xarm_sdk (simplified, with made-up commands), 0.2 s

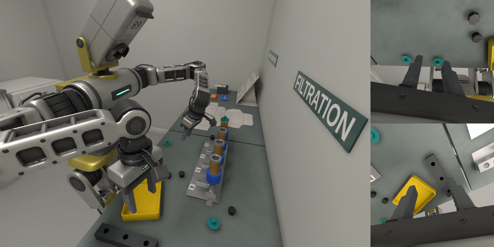R 351 -290 243, 0 0 -100, -25 -97 0, 55. L 323 131 165, -34 8 -94, -24 -97 0, 34. Base. Camera 534 -532 594, -27 84 -46, 95 31 1
right.set_servo_cartesian([350.9, -289.8, 243.3, -179.9, -0.1, -14.7])
right.set_gripper_position(426)
left.set_servo_cartesian([323.4, 131.0, 165.0, 179.9, 20.3, -14.2])
left.set_gripper_position(261)
base.move(0.0, 0.0, 0.0)

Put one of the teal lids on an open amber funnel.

right.set_servo_cartesian([350.8, -289.8, 243.3, -180.0, -0.2, -14.7])
left.set_servo_cartesian([278.7, 170.9, 139.7, 180.2, 23.9, -14.1])
